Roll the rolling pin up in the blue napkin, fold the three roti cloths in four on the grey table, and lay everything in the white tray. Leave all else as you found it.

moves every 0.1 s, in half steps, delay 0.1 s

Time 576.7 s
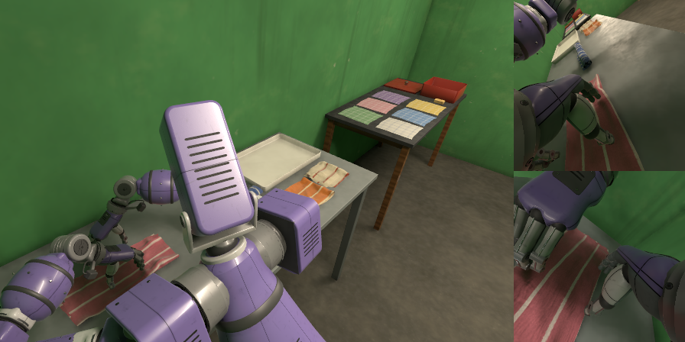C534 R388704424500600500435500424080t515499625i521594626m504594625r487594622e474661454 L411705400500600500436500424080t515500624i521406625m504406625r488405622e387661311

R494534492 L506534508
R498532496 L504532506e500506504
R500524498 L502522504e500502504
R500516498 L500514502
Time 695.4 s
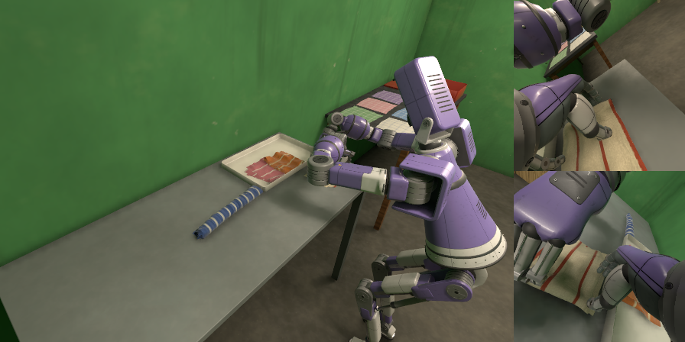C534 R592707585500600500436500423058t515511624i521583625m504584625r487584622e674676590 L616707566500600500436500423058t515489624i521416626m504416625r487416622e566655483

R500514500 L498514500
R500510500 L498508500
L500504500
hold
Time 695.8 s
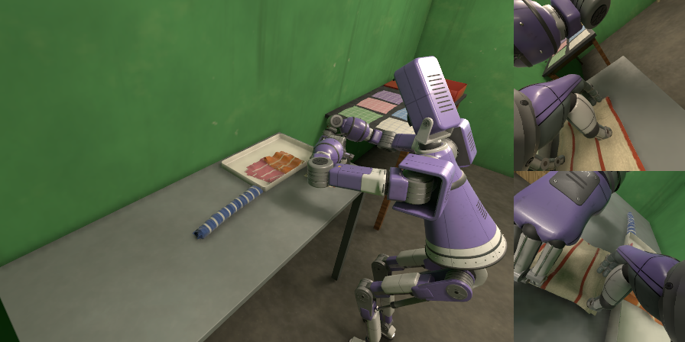C534 R592710584500600500436500423058t515511624i521583625m504584625r487584622e675677590 L615710566500600500436500423058t515489624i521416626m504416625r487416622e566657483

hold
hold
R500502500 L500502500
R500506500 L500506500
R500510500 L498510500
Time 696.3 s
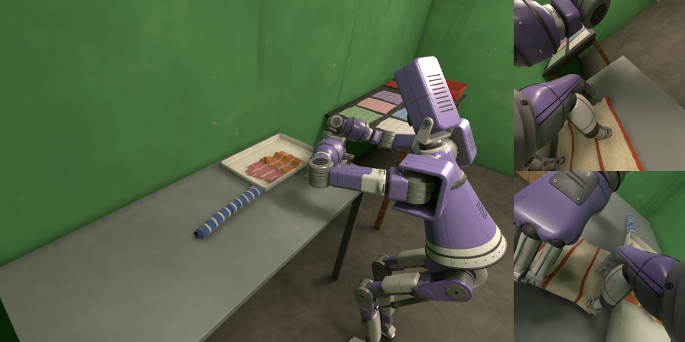C534 R592711584500600500436500423058t515511624i521583625m504584625r487584622e675677590 L616711566500600500436500423058t515489624i521416626m504416625r487416622e566657483

R498512500 L498512500e500500500
R498512500 L498510500
R500510500 L500508500
L500504500
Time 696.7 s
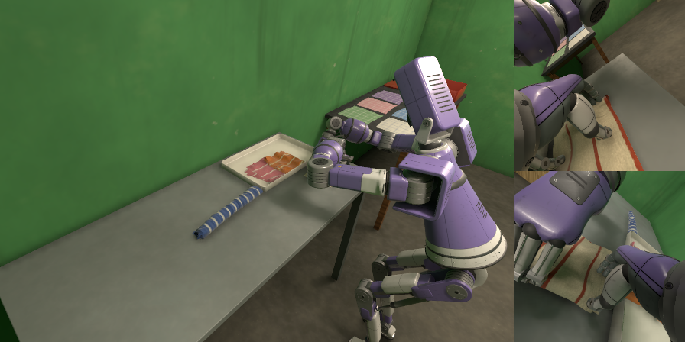C534 R592712584500600500436500423058t515511624i521583625m504584625r487584622e675678589 L615713566500600500436500423058t515489624i521416626m504416625r487416622e566657483

R500502500
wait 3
Rm500499500
R500504500 L500504500
R500506500 L500508500
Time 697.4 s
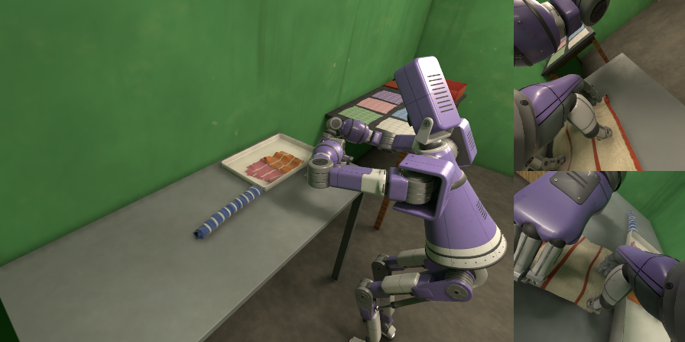C534 R592713584500600500436500423058t515511624i521583625m504584625r487584622e675679589 L615713566500600500436500423058t515489624i521416626m504416625r487416622e566658483

R500508500 L500512500
R500508500 L500512500
R500510500 L500512500
hold
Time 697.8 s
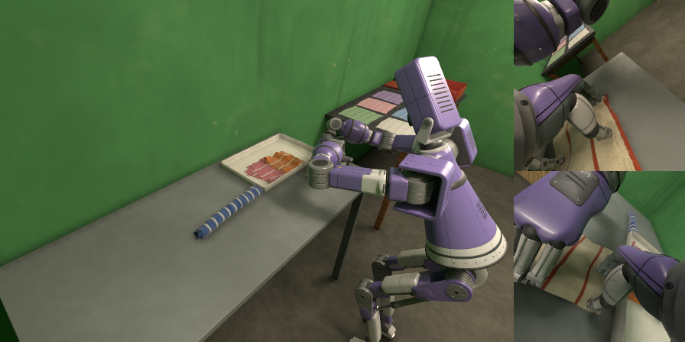C534 R592714584500600500436500424057t515511624i521583625m504583625r487584622e675679589 L615714566500600501436500423058t515490624i521416626m504417625r487416622e566658483

hold
R500510502m500501500
Lt500499500
Rt500499501 Lm500499501
Ri500501500
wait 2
Lm500498501
Rm500501500 Li500500499
R500510502500500500500
hold
Lt500498500m500498501
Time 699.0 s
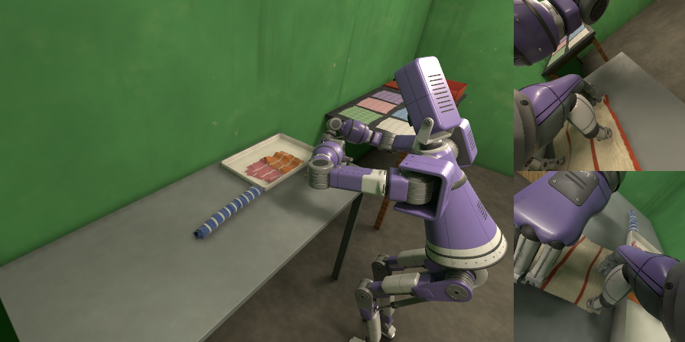C534 R592714584500600501436501424058t515510625i521583625m504584625r487584622e675679589 L615714566500600501436500423058t515490624i521417625m504417625r487416622e566659483

Li500500501m500498502
Rt500499500
hold
Rm500500501
Lm499497502
R500510500500500498500 L498510498
Rt500503500i500496500m500496500r500496500 L498510498498500500500t500495500i500504499m500503500r500504500
Rt500504500i500495500m500495500r500495500 Lt500494500i500505500m500506500r500505500
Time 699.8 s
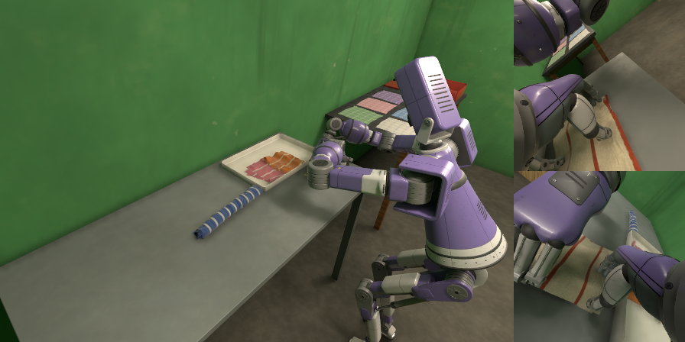C534 R592714584500600501435501424058t515510625i521583625m504583626r487584622e675679589 L615714566500600501436501423058t515490624i521417626m504417626r487416622e566659482

R502512502i500495500m500495500r500495500 Li500505500r500505500
Rt500504500i500495500m500495500r500495500 Li500505500m500505500r500505500
Rt500504500i500495500m500495500r500495500 Lt500495500i500505500m500505500r500505500
Rt500504500i500495500m500495500r500495500 L498512500i500505500m500505500r500506500
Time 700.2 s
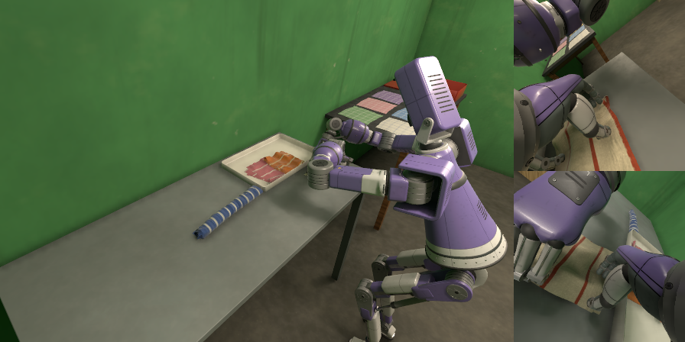C534 R592714584500600501436501424052t515512625i521579625m504578625r487578622e675679589 L615714566500600501436501423050t514486624i521423625m504421625r487422622e566659482

Rt500505500i500495500m500495500r500494500 Li500505500m500505500r500506500
R502510502i500495500m500495500r500494500 Lt501495500i500505500m500505500r500506500
Rt500505500i500495500m500495500r500494500 L498510500i500505500m500505500r500506500
Rt500505500i500495500m500495500r500494500 Lt501495500i500505500m500505500r500506500
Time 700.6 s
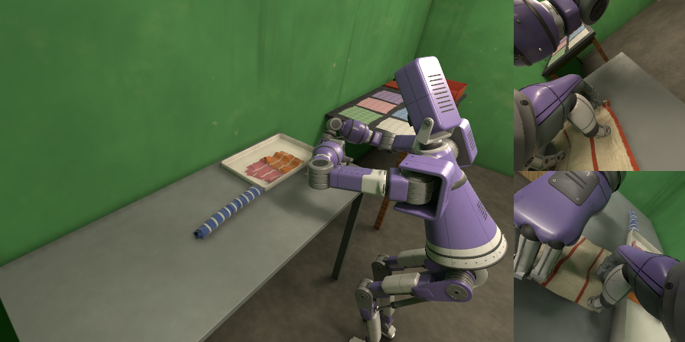C534 R592714584500600501436501424044t515514624i521574625m504573625r487571622e675679589 L615714566500600501436500423043t514485624i521429625m504426625r488429622e566659483

Rt500505500i500495500m500495500r500494500 Lt501494500i500505500m500504500r500506499
R500512500t500506500i500494500m500495500r500494500 Li500505500m500504500r500506499
Rt500506500i500494500m500495500r500494500 Lt500494500i500505500m500504500r500506500
Rt500506500i500494500m500495500r500494500 Lt500493500i500505500m500504501
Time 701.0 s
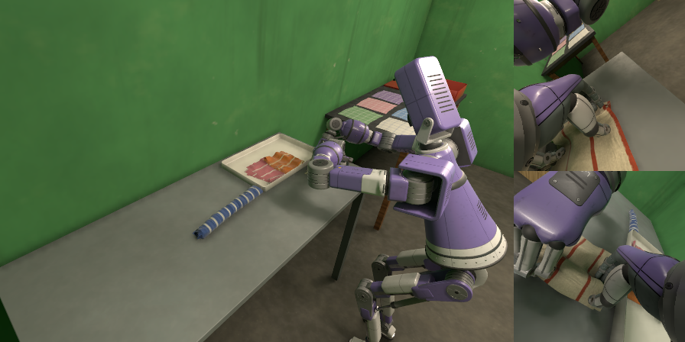C534 R592714584500600501436501424036t515517625i521569626m504567625r487563622e675679589 L615714566499600500436500423035t515483625i521435625m504432625r487436621e566659483

R502510502t500507500i500494500m500495500r500494500 Li500505500m500504501r500505500
Rt500507500i500493500m500495500r500494500 L500512500t501493500i500505500m500504500r500506500
Rt501507500i500493500m500494500r500494500 Lt501492500i500505500m500505500r500506500
Rt501508499i500492499m500494499r500494499 L500510500t501492500i500506500m500505500r500506500
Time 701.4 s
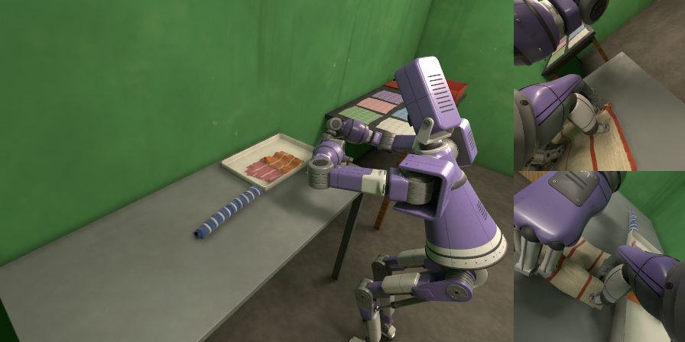C534 R592714584500600501436501424026t514521625i521564626m504562626r487556622e675679589 L615714566499600501436500423026t514479625i521441626m504437625r487442622e566659483

Rt501508499i500491499m500494499r500494499 Lt501497499i500506499m500505500r500506499
Rt500503499i500492499m500494499r500495500 Li500506499m500505500r500506499
R502512502t500501500i500498499m500495500 Li500506499m500505500r500506500
Rm500495500 Lt501499500m500504500
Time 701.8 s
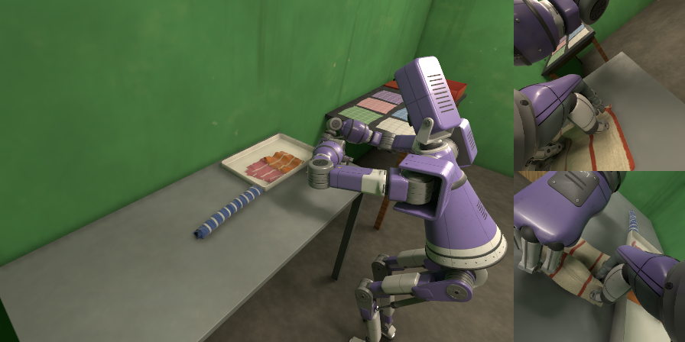C534 R592714584500600501436501424016t515526624i521557626m504556625r487549622e675679589 L615714566499600500436500423017t514477624i521447625m504443625r487449622e566659483

Rm500494500 L498510498i500504499m500504500
Rm500494500 Li500504499m500504500
Rt501512498i500496499m500498499r500501500 L498512498m500504500
R502510502t502524493i499489496m501495496 Lm500504501
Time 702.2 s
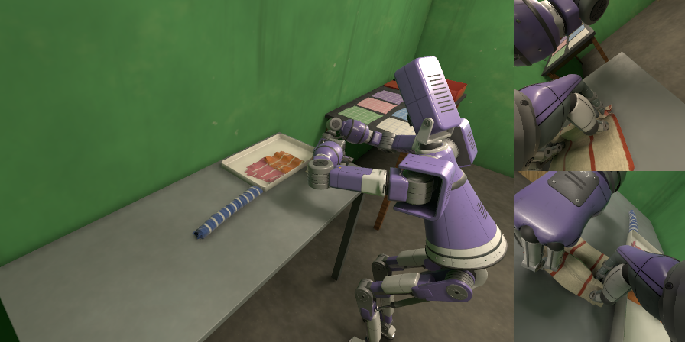C534 R592714584500600501436501424014t515525625i521556625m504551626r487547622e675679589 L615714566500600501436500423013t514477624i521451625m504448625r487453622e566659483

Rt503534488i499483493m501492495 Lm500504501
R500510502t503532487i499483493m501491495 Lt501485498i499503499m501501499
L498510498t503472493i498509496m501504497
Rt503531487i496484493m500489495r500499500 Lt504462486i498516492m501507495
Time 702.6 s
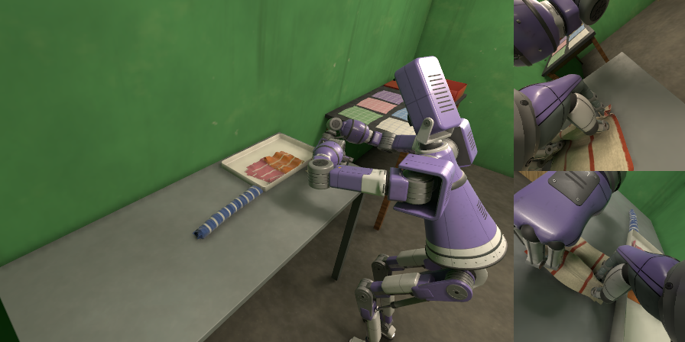C534 R592714585500600501435501424005t516532624i524553625m504552625r487548622e675679589 L616714566499600501436500423009t514476624i521453624m504452625r487453622e566659483

Rt503532487m500488495 Li499517491m501508496
Ri493485493 L498510498t504470487
Rt503533486i494483492m503488494 Lt504469487i498518491m500509496
Rm503487494 L500512498
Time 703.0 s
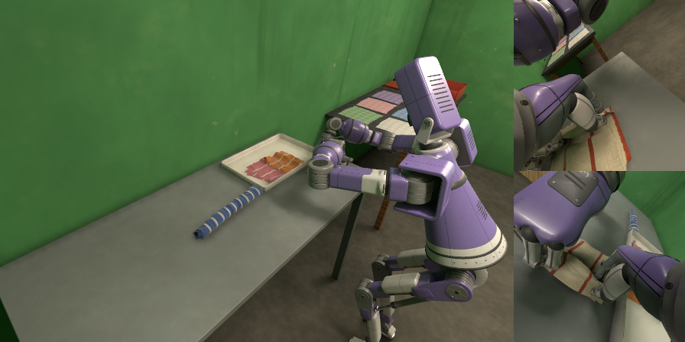C534 R592714585500600501435501424004t516532624i526552625m502551626r487548622e675679589 L615714566500600501436500423000t515467623i520453625m506452624r487453622e566659483

Li498519490
Ri497482492 Lt504468486m503510496
hold
hold
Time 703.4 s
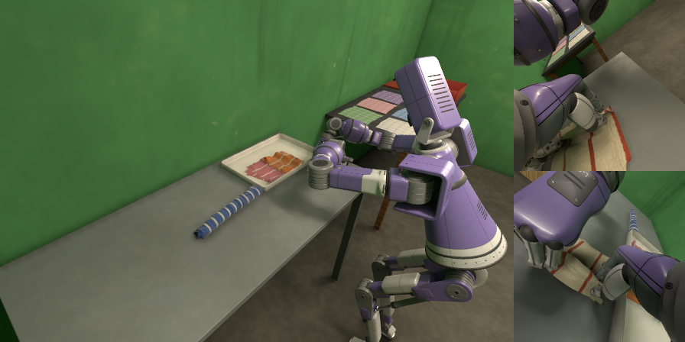C534 R592714585500600501436501424004t517532624i521552625m508551626r487548622e674679589 L616714566500600501436500423000t515467624i521453625m502453624r487453622e566659483

hold
R500510500t503534486i501482492 L498508498
R500508500 L496506498
R500502500 L496500498
R500496498i500481491 L496492498
R500490498t503534485m497487493 L498484498
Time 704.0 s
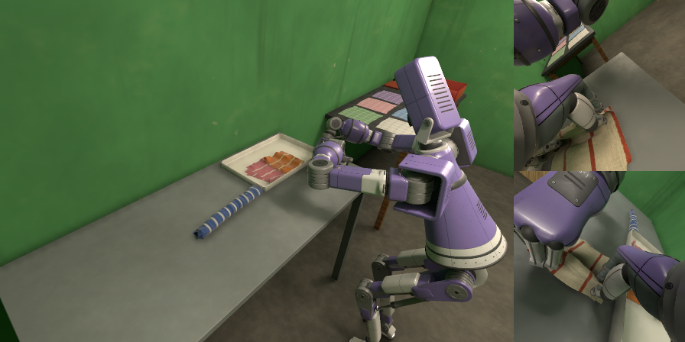C534 R592713585501600501436502424004t517532624i520551625m508551626r487547622e674678589 L615714566500600500436500423000t515467624i521453625m502453625r487453622e566659482

R498486498 L498478500
R498480498t503534485m499487493 L498476498
R496476496i499480491 L496474496
R496472496t503535485 L494472494
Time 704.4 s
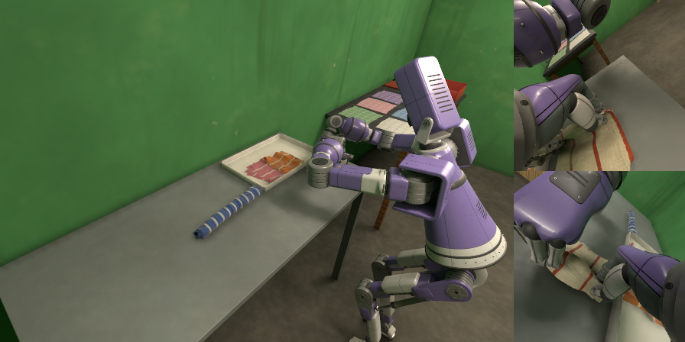C534 R592710584501600501436501424002t517533624i520552626m502549626r487547622e674677589 L615709566500600500436500423000t515467624i521453625m502453625r487453622e566657482

R494468494498498500500i499479490 L494470494498500498500
R494472494i499478490 L494474494
R496478496 L494478494
R498488498498500500500 L496488496
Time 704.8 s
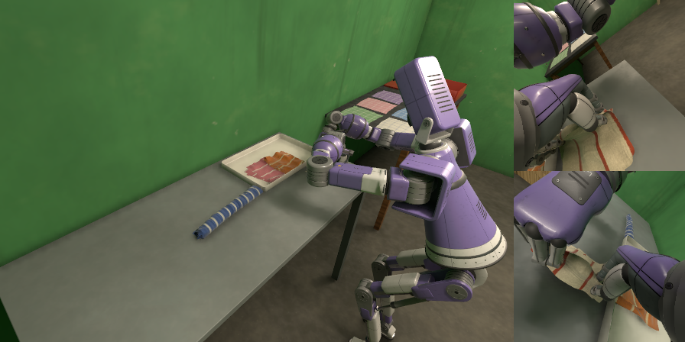C534 R591704583501600500436501423002t517534625i520553626m502549626r487547622e672675590 L614704564501600500436500423000t515467624i521453625m502453625r487453622e565654481

Rt503535484
hold
hold
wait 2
R498502498
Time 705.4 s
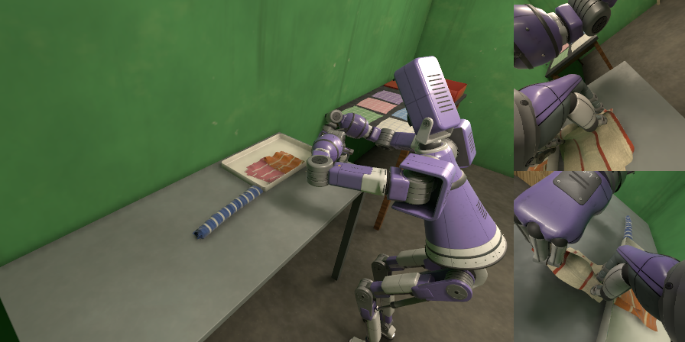C534 R591703583501600499436500423002t517534625i520553626m502549626r487547622e672675590 L613703564501600499436500423000t515467624i521453625m502453625r487453622e564653480

hold
hold
hold
R498490498 L498492496
R494480494 L494480492
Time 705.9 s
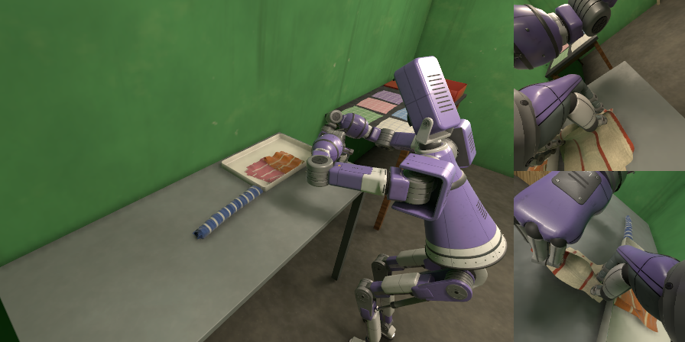C534 R590703582501600499436500423002t517534625i520553626m502549626r487547622e671675590 L613703564501600499436500423000t515467624i521453625m502453625r487453622e564653480

R488468488 L488468488
R485460483 L487462483e491474484
R483454481 L483456481
R483454479 L483454479
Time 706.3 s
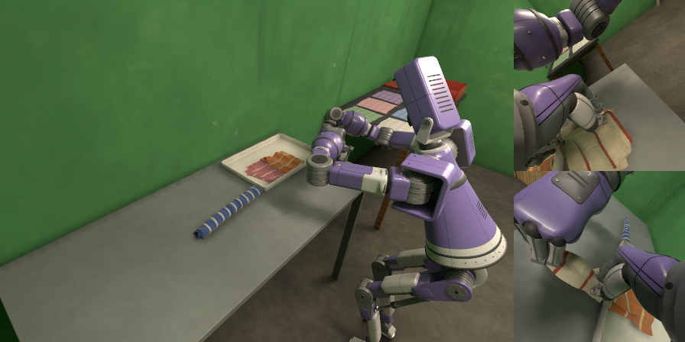C534 R589698581501600499436500423002t517534625i520553626m502549626r487547622e669672590 L612698562501600500436500423000t515467624i521453625m502453625r487453622e563650478

R481452477 L481452477
R481450477 L481452477
R479452475 L479452475
R477454473 L475452473
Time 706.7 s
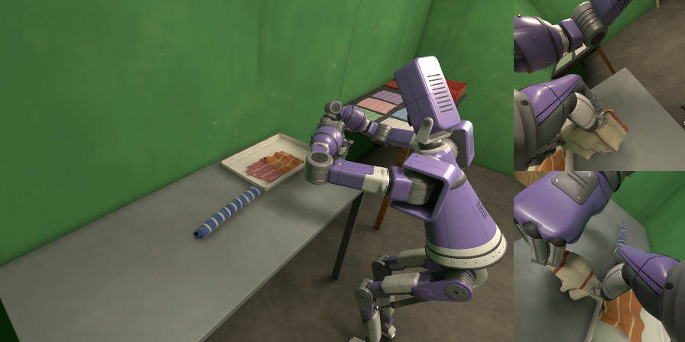C534 R585687576501600499436500423002t517534625i520553626m502549626r487547622e664668589 L608687557501600500436500423000t515467624i521453625m502453625r487453622e561646473

R473458467 L471456469
R471464467 L471464467e491482466
R471472469 L473474469e491486464
R477482475 L477482475e495488474
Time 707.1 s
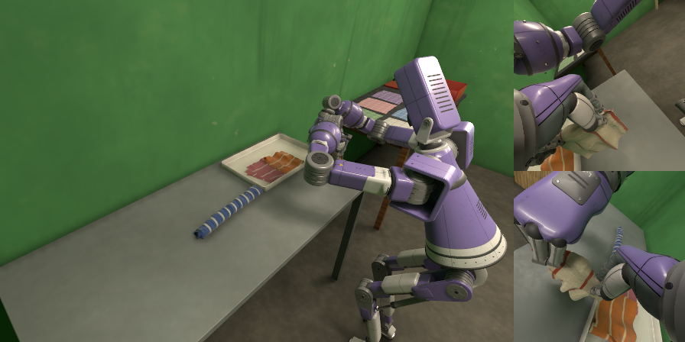C534 R580679570501600499436500423002t517534625i520553626m502549626r487547622e657663587 L602679551501600500436500423000t515467624i521453625m502453625r487453622e559642466

R489490486500500502500 L487490485
R496496494
hold
hold
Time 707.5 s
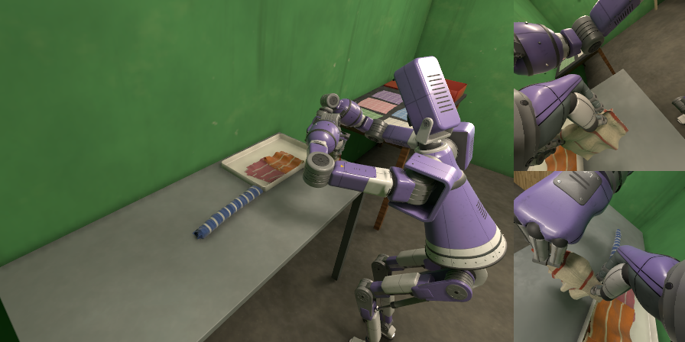C534 R576676566500600500436500423002t517534625i520553626m502549626r487547622e654661585 L599676547501600500436500423000t515467624i521453625m502453625r487453622e558640462

hold
hold
hold
hold
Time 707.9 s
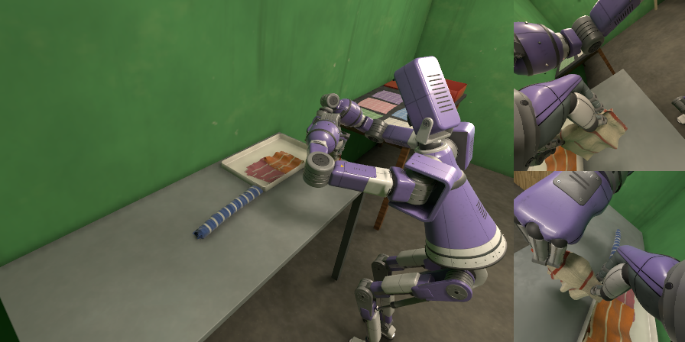C534 R576676566500600499436500423002t517534625i520553626m502549626r487547622e654662585 L599676547501600499436500423000t515467624i521453625m502453625r487453622e558640462

hold
hold
hold
hold
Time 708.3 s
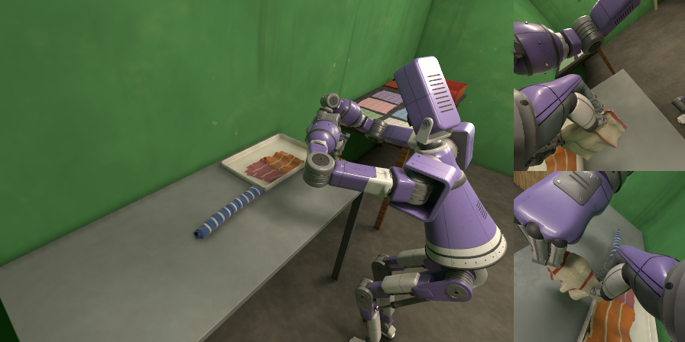C534 R576676566500600499436500423002t517534625i520553626m502549626r487547622e654662585 L599676547501600499436500423000t515467624i521453625m502453625r487453622e558640462

hold
hold
hold
hold
